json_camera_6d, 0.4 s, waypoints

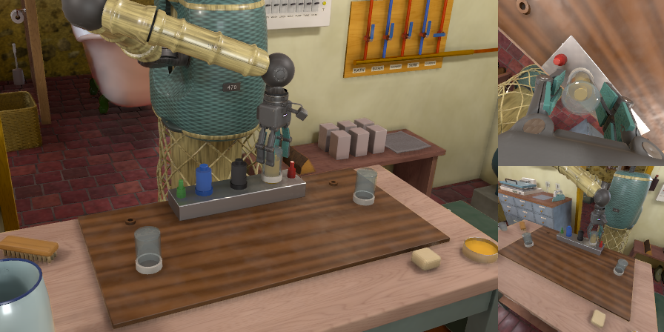R 66 -31 1482, -3 91 42, -57 33 -75, 64. Camera 731, 3 -91 -42
{"arm": {"position": [0.066, -0.031, 1.482], "rotation": [0.822, 0.258, -0.507, -0.568, 0.330, -0.754], "gripper": 0.064}}

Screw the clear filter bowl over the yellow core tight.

{"arm": {"position": [0.065, -0.032, 1.482], "rotation": [0.822, 0.258, -0.508, -0.569, 0.330, -0.753], "gripper": 0.045}}
